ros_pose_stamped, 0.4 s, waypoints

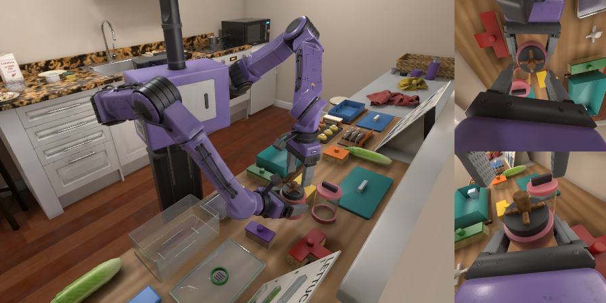R 512 130 94, 5 92 -38, 100 -5 0, 83. L 516 138 190, 0 0 -100, -97 23 0, 64. Base. Camera 919 -370 652, -72 47 -52, 56 83 -3
right_pose: {position: {x: 0.5116, y: 0.1299, z: 0.0943}, orientation: {x: -0.602, y: -0.571, z: -0.405, w: 0.384}}
right_gripper: {position: 0.0827}
left_pose: {position: {x: 0.5156, y: 0.1377, z: 0.1896}, orientation: {x: 0.622, y: -0.783, z: 0.000, w: 0.001}}
left_gripper: {position: 0.0645}
base: {forward: 0.0000, left: 0.0000, turn_left: 0.000}

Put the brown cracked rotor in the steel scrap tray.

right_pose: {position: {x: 0.5117, y: 0.1300, z: 0.0952}, orientation: {x: -0.601, y: -0.571, z: -0.406, w: 0.384}}
right_gripper: {position: 0.0640}
left_pose: {position: {x: 0.5101, y: 0.1264, z: 0.1605}, orientation: {x: 0.622, y: -0.783, z: 0.000, w: 0.004}}
left_gripper: {position: 0.0417}
